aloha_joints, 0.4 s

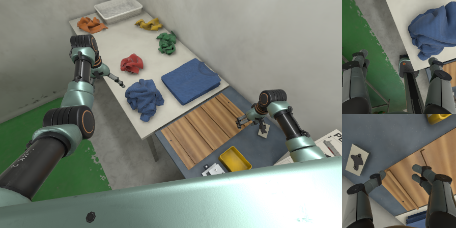R joints 0 37 87 38 -88 -90, 416 -456 84, 0 1 -100, 4 100 1, 57, tips 0 -38 145, 12 36 146, -12 36 146. L joints 51 0 48 0 -99 90, 658 237 219, 0 0 -100, 0 -100 0, 126, tips 0 75 145, 12 -74 147, -12 -74 147. Torso joints 863. Base. Camera 121 -10 807, 50 -7 -87, -14 -99 0
[0.893, 0.000, 0.837, 0.000, -1.730, 1.571, 1.00, 0.000, 0.075, 0.145, 0.012, -0.074, 0.147, -0.012, -0.074, 0.147, 0.001, 0.648, 1.521, 0.661, -1.533, -1.565, 0.45, 0.000, -0.038, 0.145, 0.012, 0.036, 0.146, -0.012, 0.036, 0.146, 0.863, 0.000, 0.000, 0.000]

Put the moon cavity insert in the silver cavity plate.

[0.894, 0.000, 0.836, -0.001, -1.729, 1.571, 1.00, 0.000, 0.075, 0.145, 0.012, -0.074, 0.147, -0.012, -0.074, 0.147, 0.039, 0.769, 1.225, 0.804, -1.358, -1.276, 0.46, 0.000, -0.039, 0.145, 0.012, 0.037, 0.146, -0.012, 0.037, 0.146, 0.863, 0.000, 0.000, 0.000]
